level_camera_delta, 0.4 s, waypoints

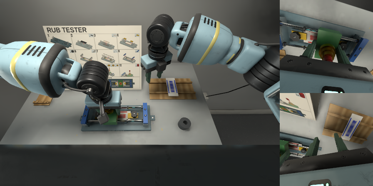R 62 394 351, 0 100 0, 88 0 48, 47. L -122 443 205, 0 100 0, -100 0 -1, 58. Base. Head 0 56. Camera 516, 0 83 56, 100 0 0

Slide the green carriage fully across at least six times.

R500500500 L539500500500500500490 B500500500 E500500
